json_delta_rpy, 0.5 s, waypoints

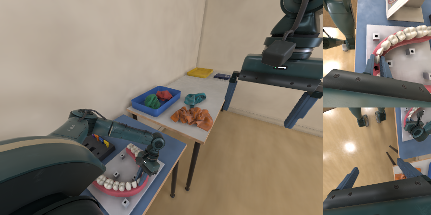R 417 6 493, 0 0 -100, 0 100 0, 110. L 281 305 72, -56 10 -83, 19 98 -1, 17. Base. Camera 103 52 646, 70 49 -52, 58 -82 0

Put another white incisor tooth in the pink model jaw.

{"right": {"position": {"x": -0.1, "y": 0.0, "z": 0.1}}, "left": {"position": {"x": 0.0, "y": 0.0, "z": -4.1}, "rotation": {"roll": 0.4, "pitch": -0.3, "yaw": 0.0}, "grip": 0.29}, "base": {"forward": 0.1, "left": -0.1, "turn_left": 0.0}}
